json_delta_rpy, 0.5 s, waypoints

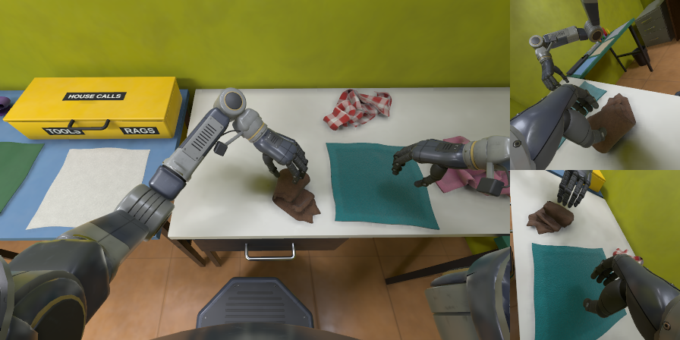R 403 -396 888, 0 0 -100, 70 71 0, 40, tips 15 19 125, 21 75 125, 4 74 125, -13 75 122, -28 77 109. L 422 -85 859, -16 -29 -94, 47 82 -33, 41, tips 16 -21 124, 21 -76 125, 4 -77 125, -13 -77 122, -28 -79 109. Base. Head 0 58. Camera 102 -2 1404, 53 0 -85, 0 -100 0

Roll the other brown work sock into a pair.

{"right": {"position": {"x": 0.1, "y": 0.3, "z": 0.1}, "thumb": {"thumb_x": 0.1, "thumb_y": 0.1, "thumb_z": 0.0}, "index": {"index_x": 0.0, "index_y": 0.1, "index_z": 0.0}, "middle": {"middle_x": 0.1, "middle_y": 0.7, "middle_z": 0.0}, "ring": {"ring_x": -0.1, "ring_y": 0.2, "ring_z": 0.0}, "little": {"little_x": 0.1, "little_y": 0.2, "little_z": 0.0}}, "left": {"position": {"x": -0.5, "y": 5.4, "z": -52.4}, "rotation": {"roll": -2.2, "pitch": 1.6, "yaw": 7.4}, "grip": 0.45, "thumb": {"thumb_x": -1.0, "thumb_y": 3.0, "thumb_z": 0.0}, "index": {"index_x": 0.0, "index_y": -1.0, "index_z": 0.0}, "middle": {"middle_x": 0.0, "middle_y": 1.0, "middle_z": 0.0}, "ring": {"ring_x": 0.0, "ring_y": 0.2, "ring_z": 0.0}, "little": {"little_x": 0.1, "little_y": 0.2, "little_z": 0.0}}, "base": {"forward": -0.1, "left": -0.1, "turn_left": 0.0}, "head": {"pan": 0.1, "tilt": 0.0}}
